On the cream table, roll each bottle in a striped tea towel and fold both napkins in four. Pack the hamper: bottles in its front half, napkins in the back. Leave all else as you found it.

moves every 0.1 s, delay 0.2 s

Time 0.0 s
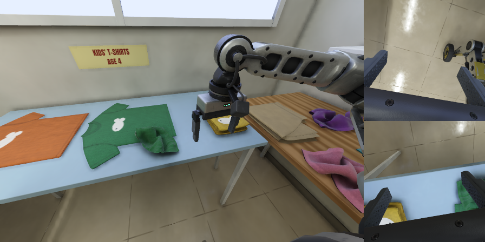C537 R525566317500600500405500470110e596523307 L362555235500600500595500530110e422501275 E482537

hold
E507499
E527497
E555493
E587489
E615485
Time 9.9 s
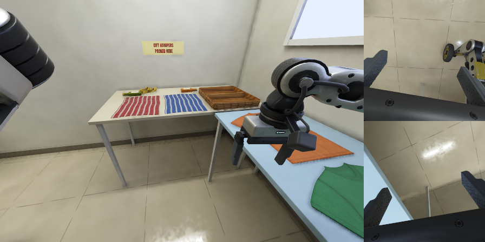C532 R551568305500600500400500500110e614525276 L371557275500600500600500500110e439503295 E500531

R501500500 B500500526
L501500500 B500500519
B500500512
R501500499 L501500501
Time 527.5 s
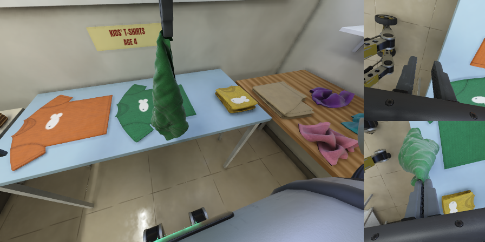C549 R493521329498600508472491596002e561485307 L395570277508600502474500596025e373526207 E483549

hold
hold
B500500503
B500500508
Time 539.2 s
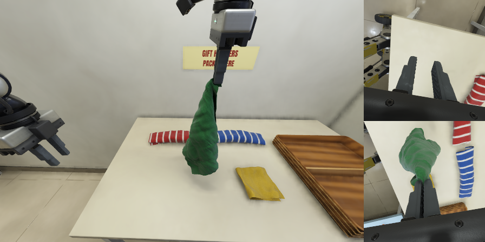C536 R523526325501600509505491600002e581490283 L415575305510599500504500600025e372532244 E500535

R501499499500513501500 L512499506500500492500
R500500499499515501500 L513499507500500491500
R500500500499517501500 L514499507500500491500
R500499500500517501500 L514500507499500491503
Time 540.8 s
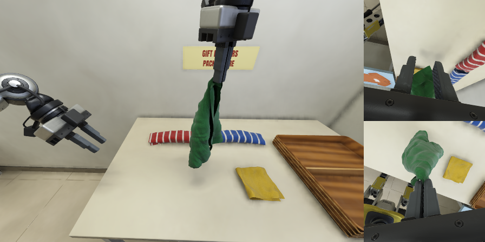C536 R523525324501600506585496553002e580485279 L439573316559581497504501600028e374532253 E500535

R500500500500517501500 L514498506500500491500
R500499500500517501500e497494495 L514498506500500491503
R500499500500516501500 L514499506500500491500
R499500499500516501500 L514499505500500491500
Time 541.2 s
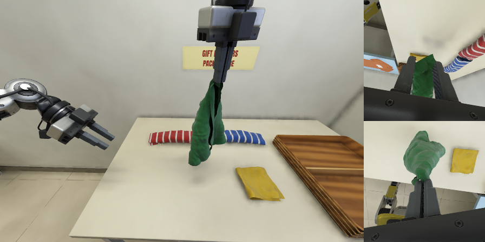C536 R523525324501600506596498529002e579484278 L445573319570572497504500600031e375533256 E500535

R500500500500516501500 L514499504499500491500
R500499500500516501500 L514499504500500491500e502501504
R500500500500517501500 L515499503500500491500e502500505
R500500499500517501500 L515498502500500491500
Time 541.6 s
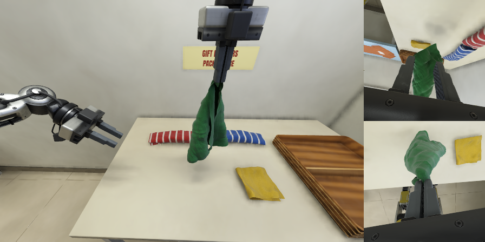C536 R523525324500600506600499505002e578482276 L451572321579561497504500600031e376534258 E500535

R500500500500516501500 L515499502499500491500
R500500500500516501500 L515499501500500491500
R500500500500517501500 L515500501500500491500
R500500500500517501500 L515499500500500491500
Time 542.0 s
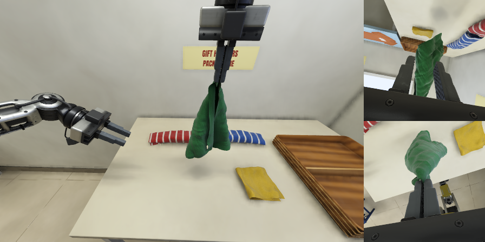C536 R523525324500600505598501479002e578481275 L458572322587550496504500600031e377536261 E500535

R500500500500516501500 L515499501500499491500
R500500500500516501500 L515499501499500491500
R500500500500516500500 L515499501499500491500
R500500500500516500500e495494495 L515499501500500491500
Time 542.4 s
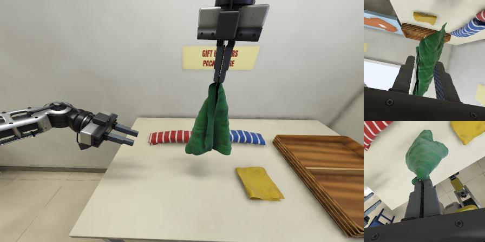C536 R523525324500600505589503455002e577480274 L465571322593537496504500600031e378539263 E500535

R500500500500517501500 L515500500500500491500
R500500500500517501500 L515499500500500491500
R500500500500516501500 L515499501500500490500
R500500500500516501500 L514499501499500491500
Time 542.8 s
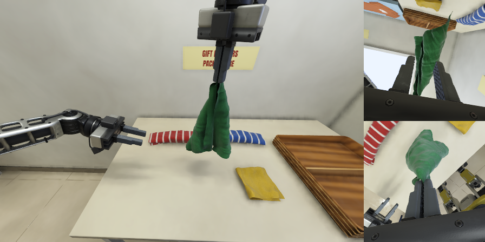C536 R523525324500600505575503434002e575478272 L471571323597524496504500600031e380543266 E500535

R500500500500514501500 L512499501499500492500
R500499500500512501500 L510499501500499493500
R500500500500509500500 L508500500500499495500
R500500500500506500500 L505500499500500497500
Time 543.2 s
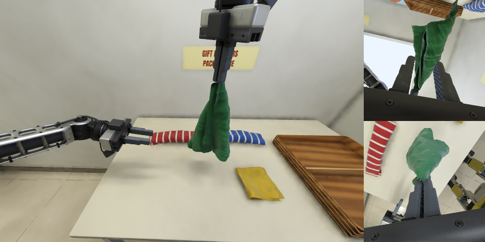C536 R523525324500600505559504419002e575477271 L477571323599512496504500600031e382547268 E500535

L502500500
hold
R500500500500500500500
hold
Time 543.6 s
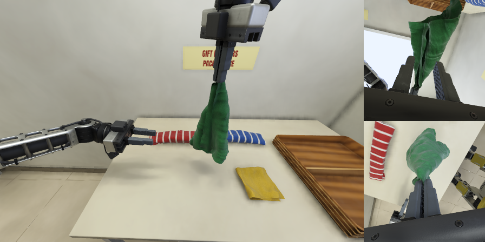C536 R523525324500600505554504416002e574476271 L478571323600509496504500600031e382548269 E500535

hold
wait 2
L504501499
L508502499500500500497
L513504499
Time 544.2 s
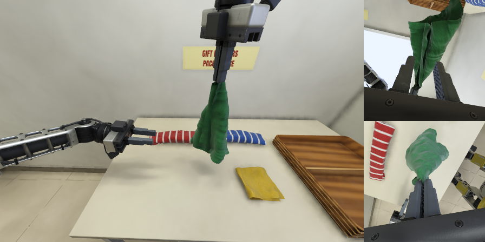C536 R523525324500600505554504416002e574476271 L478571323600509496504500600031e382548269 E500535

L517506498500500500497e506502509
L522508497e508503511
L526509497
L527510497
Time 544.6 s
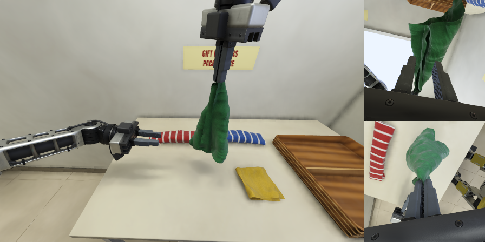C536 R523525324500600505554504416002e574476271 L485573322600509496504500600027e385549272 E500535

L526509497
L522508497500500500497
L519507498
L514504499
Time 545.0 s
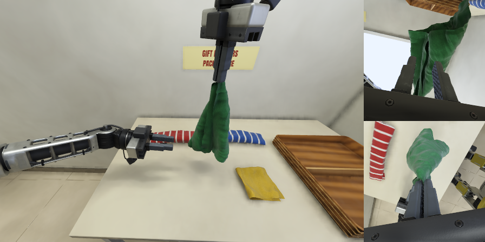C536 R523525324500600505554504416002e574476271 L497577321600509496504500600024e390554277 E500535

L509503499
L504502499
hold
hold
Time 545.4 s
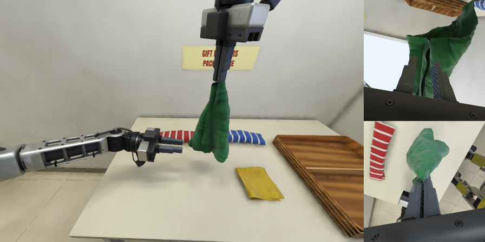C536 R523525324500600505554504416002e574476271 L502579320600509496504500600024e392555279 E500535

hold
hold
hold
hold
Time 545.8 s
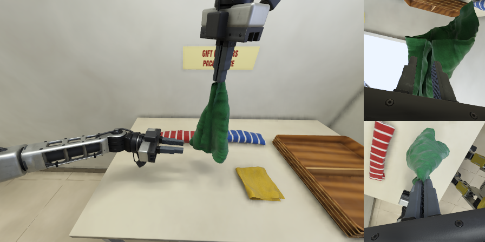C536 R523525324500600505554504416002e574476271 L502579320600509496504500600024e392555279 E500535

hold
hold
L502500500
L504500500
L506500500
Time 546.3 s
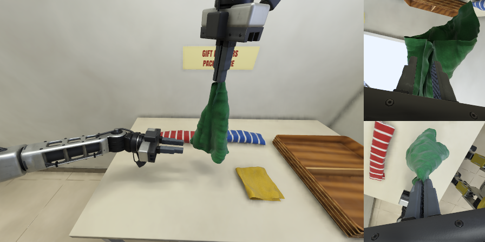C536 R523525324500600505554504416002e574476271 L502579320600509496504500600024e393555280 E500535

L508500499
L511501499
L513501499
L513500499
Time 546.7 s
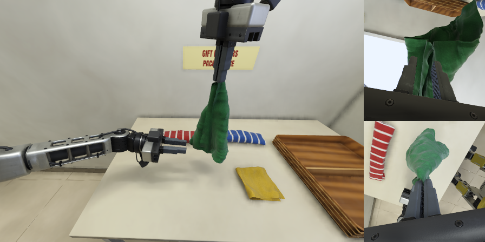C536 R523525324500600505554504416002e574476271 L506579320600509496504500600024e394556281 E500535

L513500499e507499507
L512500501
L509501505
L505500508
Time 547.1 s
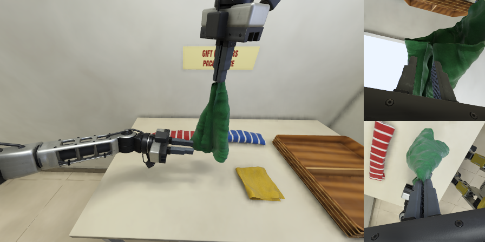C536 R523525324500600505554504416002e574476271 L512579320600509496504500600024e398556284 E500535

L502499508
L501500507
L501500504
L500500502
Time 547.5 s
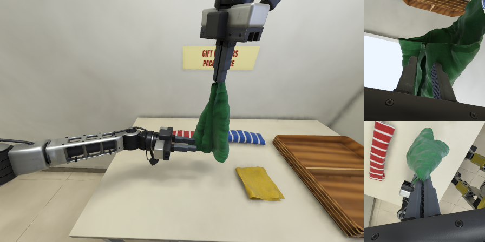C536 R523525324500600505554504416002e574476271 L513579323600509496504500600024e400557286 E500535

hold
hold
hold
hold
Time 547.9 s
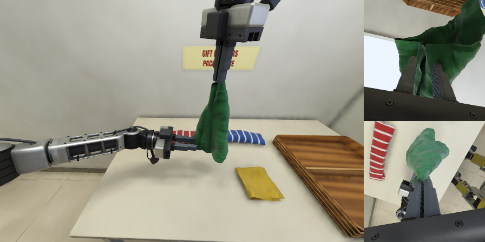C536 R523525324500600505554504416002e574476271 L513579324600509496504500600024e401557286 E500535

hold
hold
hold
L500500500500502500500
L499500499500504500500
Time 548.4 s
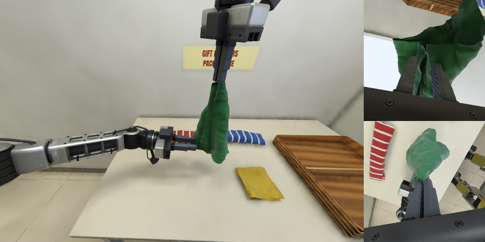C536 R523525324500600505554504416002e574476271 L513579324600509496504500600024e400557286 E500535

L499500498500506500500
L498500498500508500500
L497500497500511500500
L497500497500512500500
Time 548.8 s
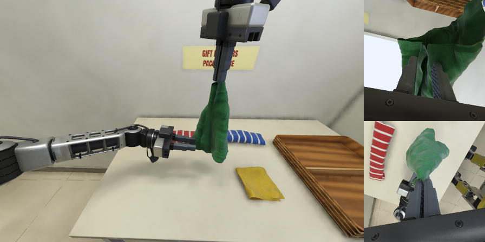C536 R523525324500600505554504416002e574476271 L513579323599509487513500599024e402556288 E500535

L498499497500513500500
L498499497500513500500
L500500498500513500500
L502500498500513500500
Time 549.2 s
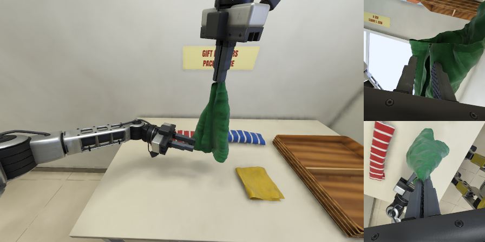C536 R523525324500600505554504416002e574476271 L511579322595509469532500595024e408555292 E500535

L503500498500513500500e523496513
L503500499500512500500
L503500502500508500500
L503500504500505500500
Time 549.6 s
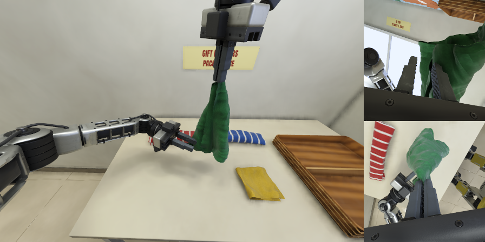C536 R523525324500600505554504416002e574476271 L512579321587509451549500587024e417554297 E500535

L503500504
L503500503
hold
hold
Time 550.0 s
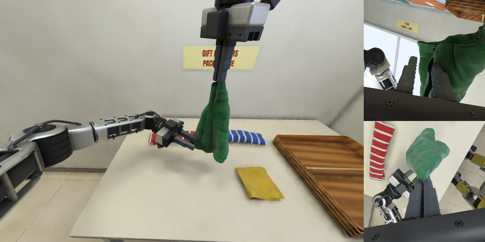C536 R523525324500600505554504416002e574476271 L513579323584509447553500585024e422554299 E500535

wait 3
L500499501
L501498502
L503497504
L504496504
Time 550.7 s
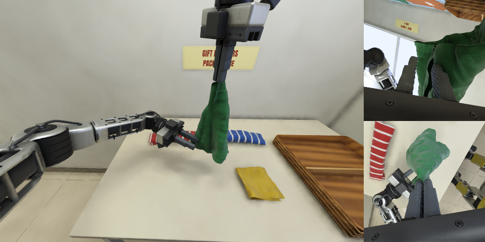C536 R523525324500600505554504416002e574476271 L514579323584509447553500585024e423554299 E500535

L506497500
L508499496
L510500494
L510500495
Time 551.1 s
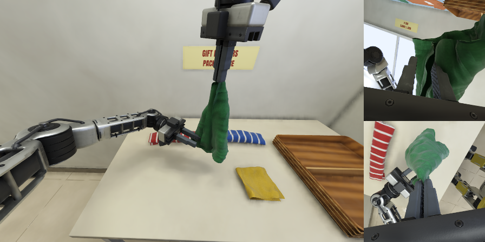C536 R523525324500600505554504416002e574476271 L516577324584509447553500585024e424554300 E500535

L509500495
L507500496
L505500497
L503500498
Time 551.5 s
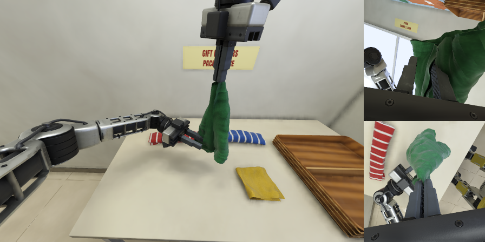C536 R523525324500600505554504416002e574476271 L520577321584509447553500585024e425554300 E500535

hold
hold
hold
hold
hold
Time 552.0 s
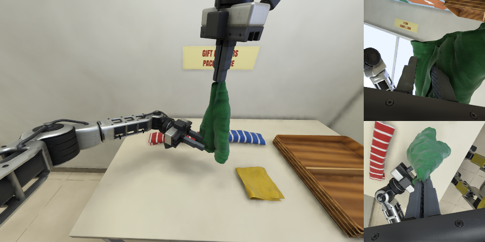C536 R523525324500600505554504416002e574476271 L521577320584509447553500585024e426554300 E500535

hold
hold
hold
L501501501500500500494
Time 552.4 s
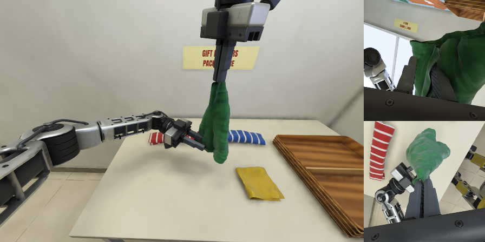C536 R523525324500600505554504416002e574476271 L521577321584509447553500585024e426554300 E500535

L501502502500500500488
L502503502
L502503502500500500496
L501502502
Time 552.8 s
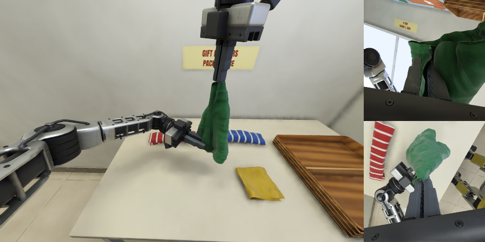C536 R523525324500600505554504416002e574476271 L521578321584509447553500585012e427555300 E500535

L501500502500500500495
L501500502
L501500502
L501500501
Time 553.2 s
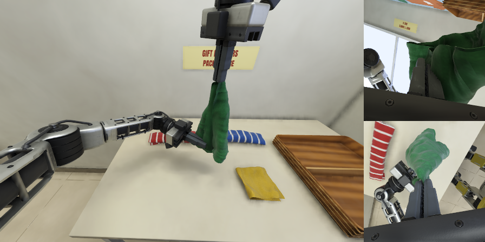C536 R523525324500600505554504416002e574476271 L522579322584509447553500585002e428555300 E500535

hold
hold
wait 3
L498499500500499501500
L496499501501498501500
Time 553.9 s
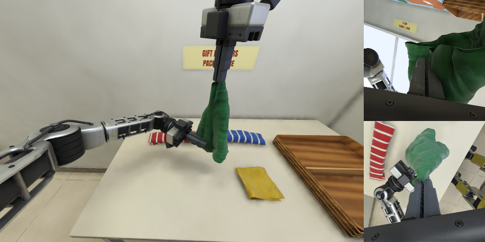C536 R523525324500600505554504416002e574476271 L522579322584509447553500585002e428555300 E500535

L494498502501496502500
L492497502501494503500
L489496502501492503500
L488496502501491504500
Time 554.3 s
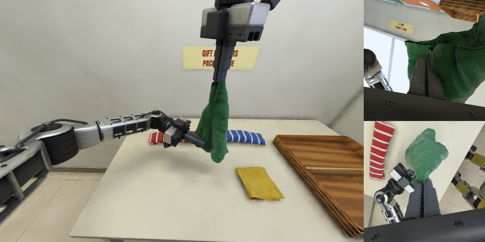C536 R523525324500600505554504416002e574476271 L520578323587512452548501588002e423553299 E500535

L487495502502491504500
L487495503502491504500e478486493
L487496503501491504500
L487496503502492504500
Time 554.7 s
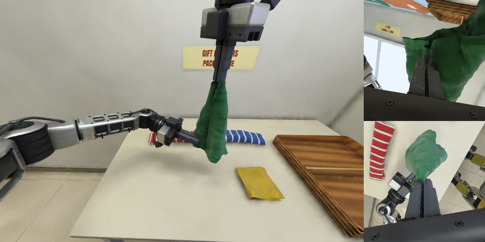C536 R523525324500600505554504416002e574476271 L514576324592518465535501594002e412549296 E500535

L489496502502493504500
L491496502501493503500
L493497502501495502500
L495499501501497502500
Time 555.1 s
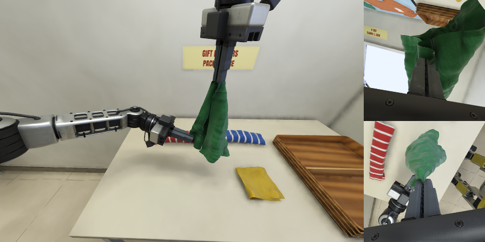C536 R523525324500600505554504416002e574476271 L509574325594524477524500597002e404544292 E500535

hold
hold
hold
hold
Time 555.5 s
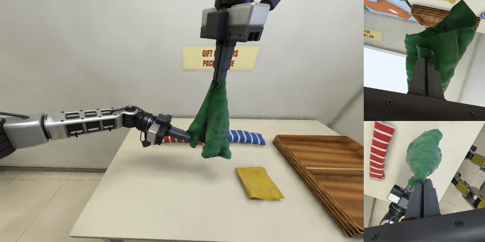C536 R523525324500600505554504416002e574476271 L508574325594526479521500598002e403543291 E500535

hold
hold
hold
hold
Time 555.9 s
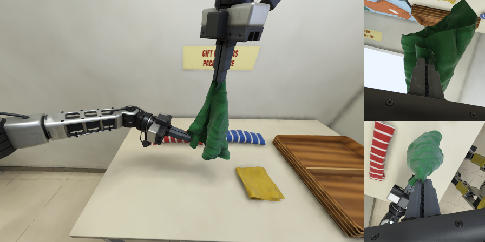C536 R523525324500600505554504416002e574476271 L508574325594526479521500598002e403543291 E500535

hold
hold
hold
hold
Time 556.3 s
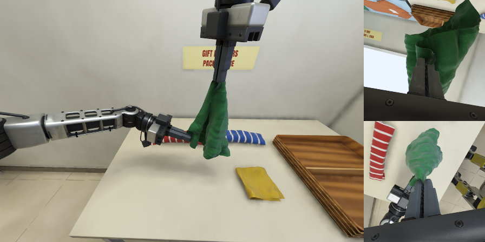C536 R523525324500600505554504416002e574476271 L508574325594526479521500598002e403543291 E500535

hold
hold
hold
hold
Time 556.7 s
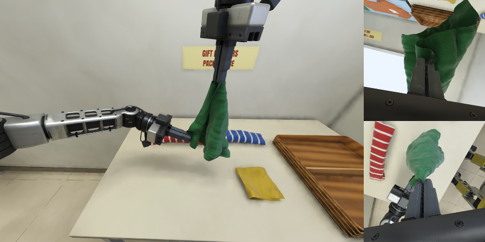C536 R523525324500600505554504416002e574476271 L508574325594526479521500598002e403543291 E500535

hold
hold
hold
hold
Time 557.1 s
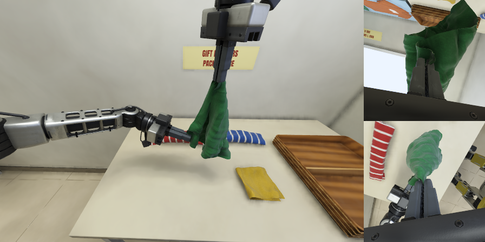C536 R523525324500600505554504416002e574476271 L508574325594526479521500598002e403543291 E500535

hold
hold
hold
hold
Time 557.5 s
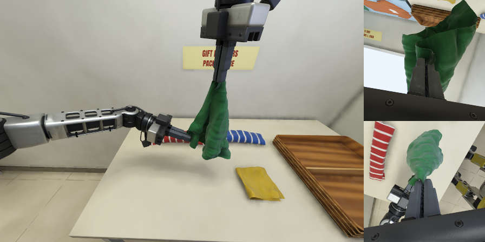C536 R523525324500600505554504416002e574476271 L508574325594526479521500598002e403543291 E500535

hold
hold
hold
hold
